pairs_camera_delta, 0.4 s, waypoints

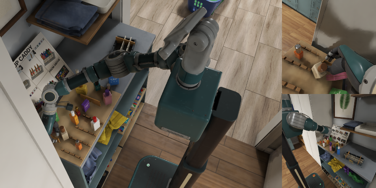R -397 198 1349, 10 59 80, -39 76 -52, 16, tips 15 31 124, 24 63 125, 7 62 126, -10 41 66, -21 39 60. Base. Camera 1321, 6 -54 -84

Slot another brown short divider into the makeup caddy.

position x=+0 y=+0 z=+0 rotation rx=+0.0 ry=+0.0 rz=+0.0 grip=-10 thumb thumb_x=+0 thumb_y=+5 thumb_z=+0 index index_x=+0 index_y=-4 index_z=+0 middle middle_x=+0 middle_y=-6 middle_z=+0 ring ring_x=+0 ring_y=+1 ring_z=-1 little little_x=+0 little_y=+0 little_z=+0 | base forward=+0 left=+0 turn_left=+0.0
